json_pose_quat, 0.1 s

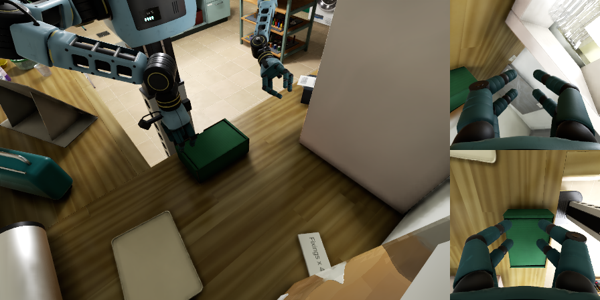R 478 -184 167, 0 0 -100, -100 1 0, 40, tips 19 -28 131, 19 28 131, -19 28 131, -19 -28 131. L 506 215 164, 90 -34 -29, 44 61 66, 24, tips 19 20 131, 19 -20 131, -19 -20 131, -19 21 131. Base. Camera 942 -342 656, -54 36 -76, 61 79 -6
{"right": {"position": [0.478, -0.184, 0.167], "rotation": [0.000, -0.704, 0.710, 0.002], "gripper": 0.040, "thumb": [0.019, -0.028, 0.131], "index": [0.019, 0.028, 0.131], "middle": [-0.019, 0.028, 0.131], "ring": [-0.019, -0.028, 0.131]}, "left": {"position": [0.506, 0.215, 0.164], "rotation": [0.585, 0.424, 0.681, 0.117], "gripper": 0.024, "thumb": [0.019, 0.020, 0.131], "index": [0.019, -0.020, 0.131], "middle": [-0.019, -0.020, 0.131], "ring": [-0.019, 0.021, 0.131]}, "base": [0.000, 0.000, 0.000]}

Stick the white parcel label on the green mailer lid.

{"right": {"position": [0.478, -0.185, 0.167], "gripper": 0.039, "thumb": [0.019, -0.027, 0.131], "ring": [-0.019, -0.028, 0.132]}, "left": {"position": [0.447, 0.326, 0.134], "rotation": [0.420, 0.419, 0.744, 0.308], "index": [0.019, -0.021, 0.132]}}
